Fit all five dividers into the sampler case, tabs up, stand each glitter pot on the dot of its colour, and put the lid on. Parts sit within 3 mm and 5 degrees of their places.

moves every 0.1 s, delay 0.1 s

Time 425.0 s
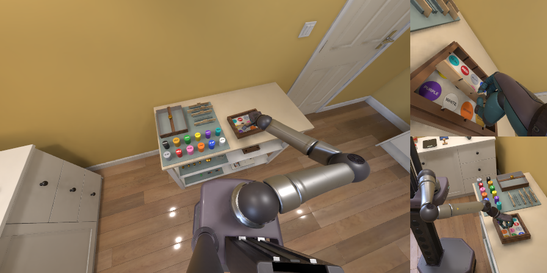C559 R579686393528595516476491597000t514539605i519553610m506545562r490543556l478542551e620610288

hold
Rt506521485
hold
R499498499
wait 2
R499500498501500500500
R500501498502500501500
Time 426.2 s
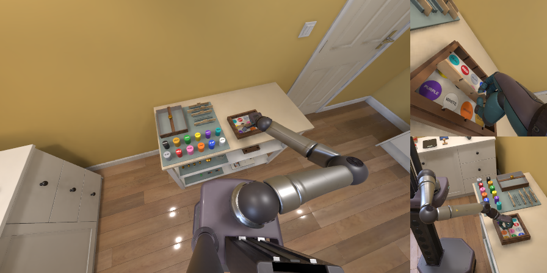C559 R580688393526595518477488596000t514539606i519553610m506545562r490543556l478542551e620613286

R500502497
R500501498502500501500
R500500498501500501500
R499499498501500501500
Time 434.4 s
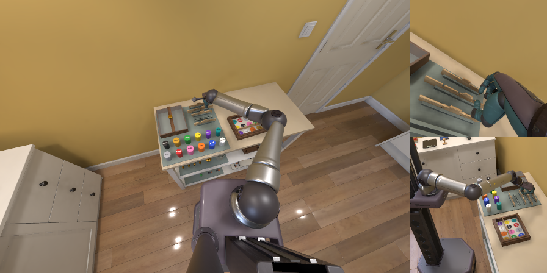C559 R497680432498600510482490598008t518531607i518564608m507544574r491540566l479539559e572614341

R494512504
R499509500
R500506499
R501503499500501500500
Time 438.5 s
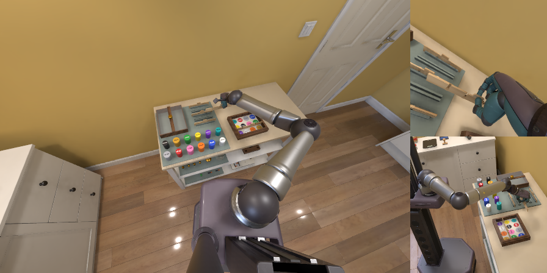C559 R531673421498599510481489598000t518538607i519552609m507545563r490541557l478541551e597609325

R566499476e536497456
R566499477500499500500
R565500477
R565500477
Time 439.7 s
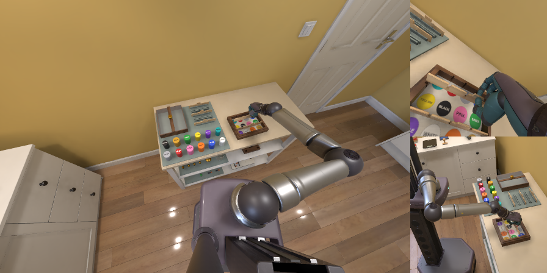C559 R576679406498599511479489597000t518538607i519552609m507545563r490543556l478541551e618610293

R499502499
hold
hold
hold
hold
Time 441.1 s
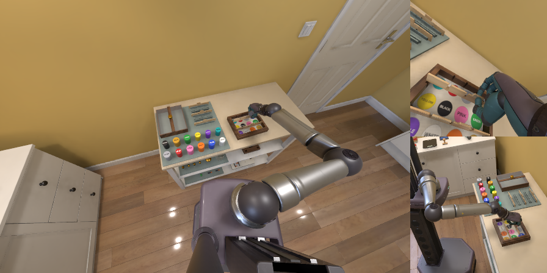C559 R576680406498599511479489597000t518538607i519552609m507545563r490543556l478541551e618611294

R500504500
R499503499
R499503499e500507499
R499504499e500507499
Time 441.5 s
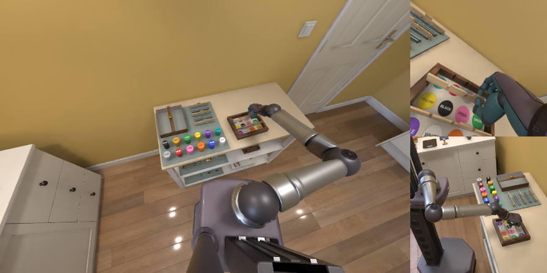C559 R576681406497599511479489597000t518538607i519552609m507545563r490543556l478541551e618612294

R500504499
R500504499
R499503499
hold
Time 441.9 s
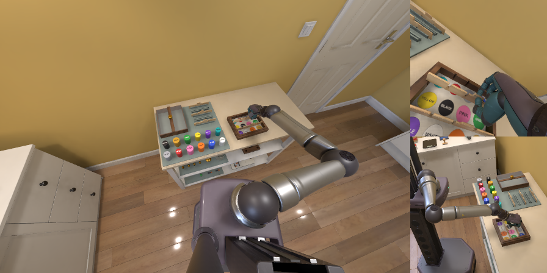C559 R576683406497599511479489597000t518538607i519552609m507545563r490543556l478541551e618614294

hold
hold
R499495499501500500500
R499490499501500499500
R499488499502500498500
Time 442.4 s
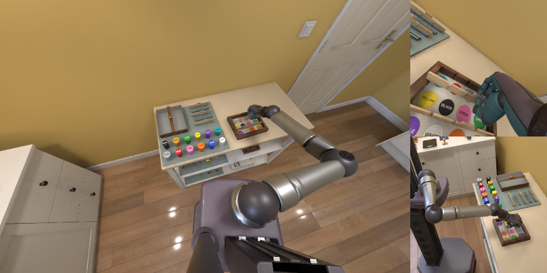C559 R576684406496599511479489597000t518538607i519552609m507545563r490543556l478541551e617614294

R500490499502499497500
R500496499
hold
R499501499
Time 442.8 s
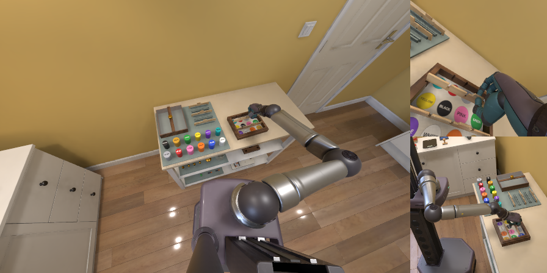C559 R576681406499599513478487597000t518538607i519552609m507545563r490543556l478541551e618612293

R499501499
R499501499
hold
hold
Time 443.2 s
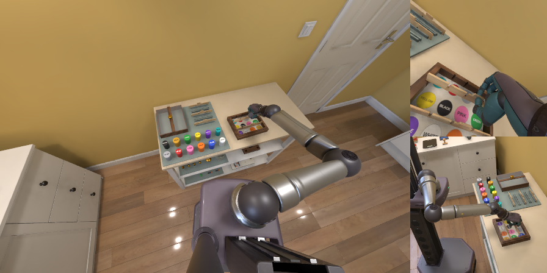C559 R576681406499599513478487597000t518538607i519552609m507545563r490543556l478541551e618612293

hold
R500500500499501501500
R500501500499501502500t504522484i505479481
R500502500
R500503499
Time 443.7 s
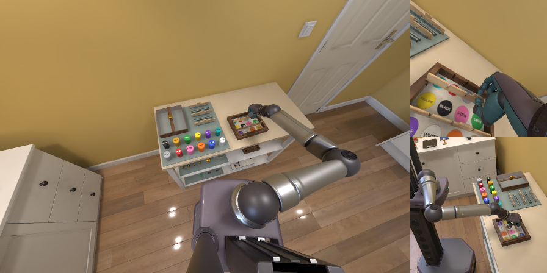C559 R576682406498599512479488597000t518538607i519552609m507545563r490543556l478541551e618612293

R500504499
R500504499
R499504499
R499503499
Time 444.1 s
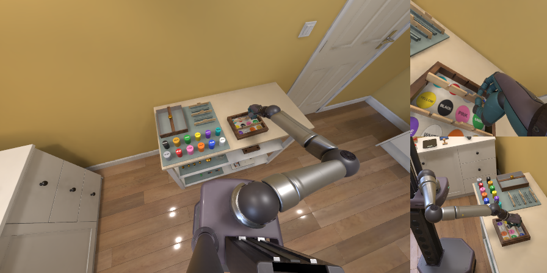C559 R576683406497599512479488597000t518538607i519552609m507545563r490543556l478541551e618613293

hold
hold
hold
R500505499
R500511499e499509501
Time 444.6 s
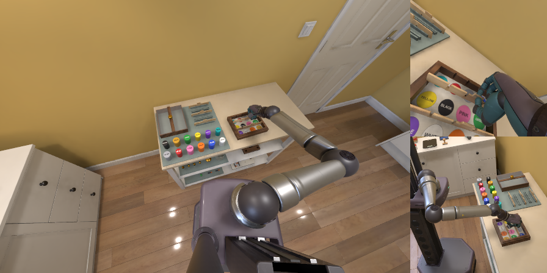C559 R576684406497599512479488597000t518538607i519552609m507545563r490543556l478541551e618614294

R499516499e498511503
R499515499e498513502
R499510499e499507501
R499505499e499503502
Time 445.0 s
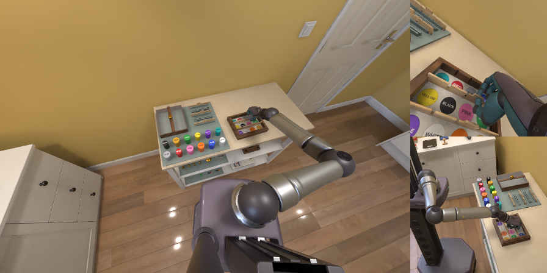C559 R576688406497599512479488597000t518538607i519552609m507545563r490543556l478541551e617617294

Re500500500
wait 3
Rt502512493i502488491
Rt500500501i500499500
Rt500498500i500502500
Rt500496500i499504500
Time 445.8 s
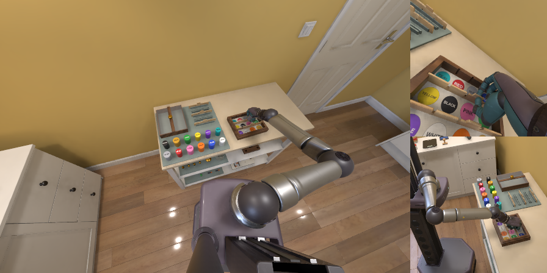C559 R576690406497599512479488597000t518537607i520552608m507545563r490543556l478541551e617617294

Rt500490501i498512500m500499503r500499502l500499501
Ri498511499m500499506r500497503l501498505
Rt500498499i499506499m500500506r500498506l500499504
Rm499500506r500499504l500499503
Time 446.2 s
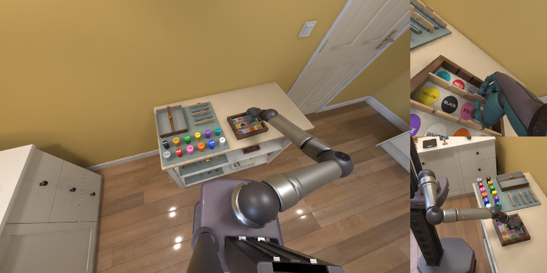C559 R576690406497599512479488597009t518529608i518562608m507544566r490541558l478540552e617617294

R500492499m499500505l500500503
R500480499r500500502
R491471499m500500502r500500502l500500503e501486500
R474468498r500500502e499484505
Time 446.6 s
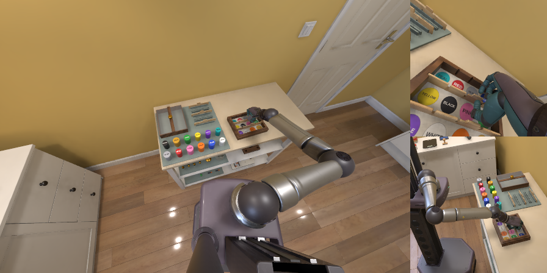C559 R576688406497599512479488597008t518530606i518564608m506544573r490540562l478540557e617616294

R455475497m500500501r500500502e496488516
R440484497499501500500m500500501r500500502l501500501
R431493496e487502528
R429497496e482509534
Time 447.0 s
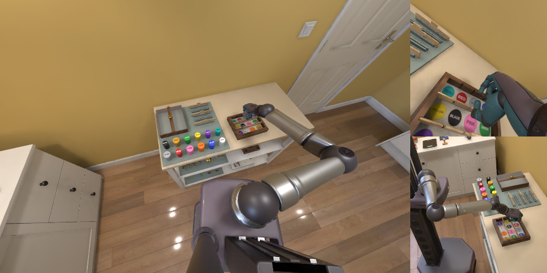C559 R564679405497599512479488597008t518531606i518564608m506543574r490540565l478539559e616612297

R427499495e479513536
R427499495500501500500e476511538
R427499495e472510540
R428499495500501499500e468512541
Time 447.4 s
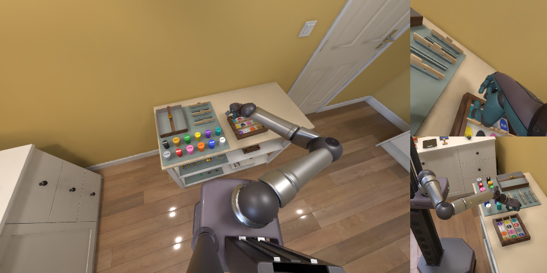C559 R541678404497599511480489597008t518531606i518564608m506543574r490540566l479539559e610614309

R428499495500501499500
R427499495
R431501496500501500500e459508539
R439504496e460508534
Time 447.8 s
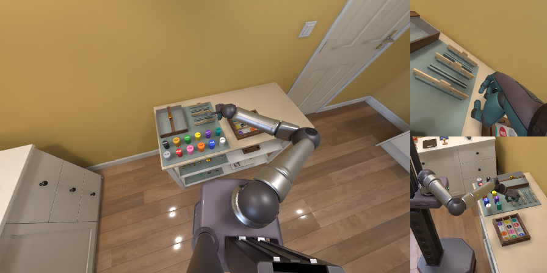C559 R516679403498599510481489598008t518531606i518564608m506543574r490540566l479539559e599618323

R454508496e467510525
R472512497e479512514
R488513498
R497511499
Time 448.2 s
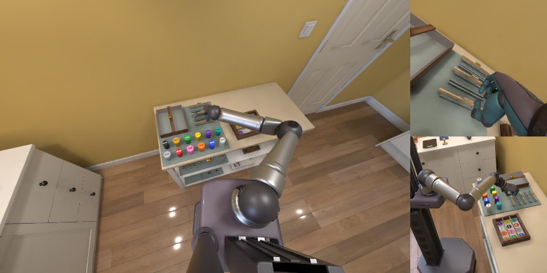C559 R499681402498599510482490598008t518531606i518564608m506543574r490540566l479539559e588620332

R499507499500500500500
R500504499
hold
hold
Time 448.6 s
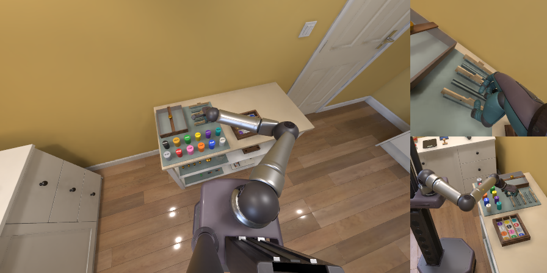C559 R498684402498599510482490598008t518531606i518564608m506543574r490540566l479539559e586623332

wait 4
R501499499
hold
hold
R501505499
R501512498t500505500i501495500
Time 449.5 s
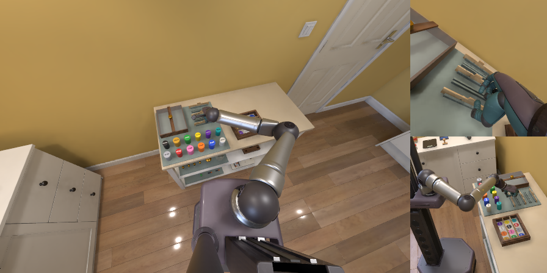C559 R499684402498599510482490598008t518531606i518564608m506543574r490540566l479539559e587623332

R500516498
R500515498i501495500
R500510498i500495500
Ri500495500
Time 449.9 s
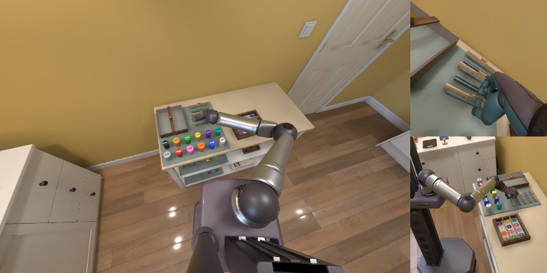C559 R499689402498599510482490598001t518535606i519559608m506543574r490540566l479539559e586625332

Rt500501500i500495500
Rt500502500i501495500
Rt500503500
Rt500499500i500499499
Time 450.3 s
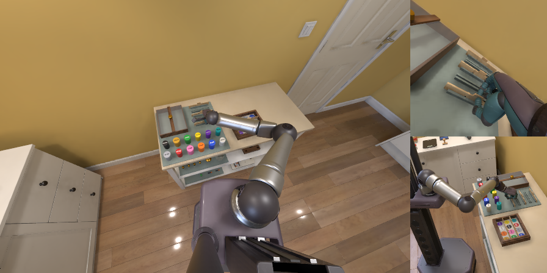C559 R499690401498599510482490598000t518537606i519553608m506543574r490540566l479539559e586626332

Rt501508495i502492494m500500498r500500499l500500499
Rt502517489i503484488m500500497r500500497l500500497
R500495499t503521485i503481484m500500497
R500486499i501482485m500500497r500500497l501500497
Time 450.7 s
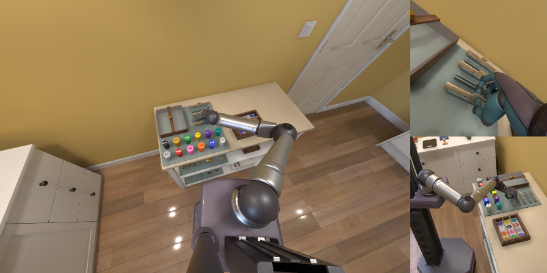C559 R499690401498599510482490598000t517538606i522552607m506543572r490540564l479539557e586626332

R501475499t505522485i504480484m500500497r500500497e502488501
R501464500m500500497l501501498e503484501
R506461498500497500500m500500497r500500497l500500498
R514462498500490500500t506522484m500500497l500500498
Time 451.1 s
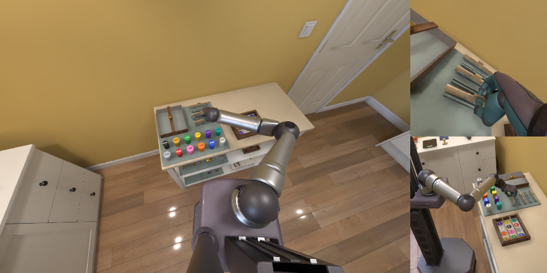C559 R499682402498599510482490598000t516538606i519552608m506544568r491540560l479540555e587622332

R523473496500484500500m500500497r500501497l500500498
R529484496500479500500
R531493495500477501500m500501498l500501498
R532498495500476501500m500501498r499501499e529489472
